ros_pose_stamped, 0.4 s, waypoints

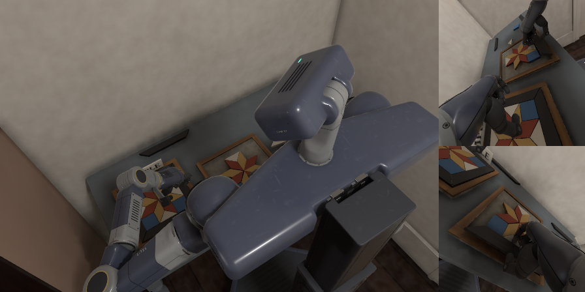R 249 -26 29, 0 -2 -100, 100 0 0, 14, tips 17 27 107, 18 66 108, 6 45 63, -10 43 56, -22 42 52. L 372 224 86, 0 -1 -100, -26 97 -1, 33, tips 16 -14 108, 16 -80 110, 6 -43 74, -10 -40 66, -22 -39 59. Base. Camera -238 335 1133, 54 -25 -81, -52 -85 -8
right_pose: {position: {x: 0.2493, y: -0.0255, z: 0.0290}, orientation: {x: 0.708, y: 0.706, z: -0.007, w: 0.004}}
right_gripper: {position: 0.0137}
right_thumb: {thumb_x: 0.0173, thumb_y: 0.0271, thumb_z: 0.1071}
right_index: {index_x: 0.0184, index_y: 0.0661, index_z: 0.1080}
right_middle: {middle_x: 0.0061, middle_y: 0.0454, middle_z: 0.0635}
right_ring: {ring_x: -0.0099, ring_y: 0.0426, ring_z: 0.0564}
right_little: {little_x: -0.0220, little_y: 0.0420, little_z: 0.0515}
left_pose: {position: {x: 0.3716, y: 0.2244, z: 0.0861}, orientation: {x: 0.132, y: -0.991, z: 0.003, w: 0.001}}
left_gripper: {position: 0.0330}
left_thumb: {thumb_x: 0.0155, thumb_y: -0.0138, thumb_z: 0.1085}
left_index: {index_x: 0.0159, index_y: -0.0800, index_z: 0.1097}
left_middle: {middle_x: 0.0062, middle_y: -0.0435, middle_z: 0.0742}
left_ring: {ring_x: -0.0096, ring_y: -0.0402, ring_z: 0.0657}
left_little: {little_x: -0.0216, little_y: -0.0394, little_z: 0.0591}
base: {forward: 0.0000, left: 0.0000, turn_left: 0.000}

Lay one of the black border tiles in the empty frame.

right_pose: {position: {x: 0.2496, y: -0.0253, z: 0.0269}, orientation: {x: 0.714, y: 0.700, z: -0.008, w: 0.009}}
right_gripper: {position: 0.0000}
right_thumb: {thumb_x: 0.0180, thumb_y: 0.0353, thumb_z: 0.1036}
right_index: {index_x: 0.0188, index_y: 0.0588, index_z: 0.1046}
right_middle: {middle_x: 0.0061, middle_y: 0.0447, middle_z: 0.0642}
right_ring: {ring_x: -0.0099, ring_y: 0.0428, ring_z: 0.0562}
right_little: {little_x: -0.0217, little_y: 0.0421, little_z: 0.0515}
left_pose: {position: {x: 0.3715, y: 0.2242, z: 0.0862}, orientation: {x: 0.132, y: -0.991, z: 0.002, w: 0.001}}
left_gripper: {position: 0.0331}
left_thumb: {thumb_x: 0.0155, thumb_y: -0.0137, thumb_z: 0.1085}
left_index: {index_x: 0.0159, index_y: -0.0802, index_z: 0.1097}
left_middle: {middle_x: 0.0062, middle_y: -0.0437, middle_z: 0.0737}
left_ring: {ring_x: -0.0096, ring_y: -0.0402, ring_z: 0.0658}
left_little: {little_x: -0.0214, little_y: -0.0393, little_z: 0.0591}
base: {forward: 0.0001, left: -0.0001, turn_left: 0.000}
